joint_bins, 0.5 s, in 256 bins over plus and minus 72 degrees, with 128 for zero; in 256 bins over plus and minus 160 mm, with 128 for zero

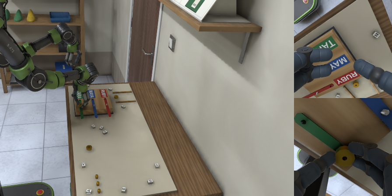R joints -37 20 62 39 -90 80, 429 132 77, 0 -1 -100, 71 -70 1, 17, tips 0 -17 144, 12 16 145, -12 19 146. L joints 18 -11 124 -21 -78 -147, 413 364 217, 3 -1 -100, 62 79 0, 26, tips 0 22 129, 12 -21 131, -12 -21 131. Torso joints 837. Base. Camera 344 -1264 957, 28 82 -51, 96 -27 10

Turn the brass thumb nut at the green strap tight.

120 111 151 92 183 233 5 128 128 128 128 128 128 128 128 128 128 128 128 128 128 128 53 128 128 128 128 128 128 128 128 128 128 128 128 128
